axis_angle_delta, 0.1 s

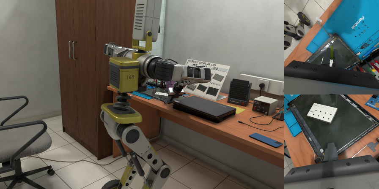R 427 200 772, 13 63 -77, 98 -21 -1, 0. L 335 448 868, -1 2 -100, 70 71 1, 10. Base. Camera -632 -1185 1320, 48 83 -29, 87 -49 4

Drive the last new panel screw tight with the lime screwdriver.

right position: 0.0 0.0 -0.2; rotation: -0.92 0.34 -0.20 0.3
left position: 0.0 0.0 -0.3; rotation: 0.03 -0.04 1.00 11.5; gripper: 0.0
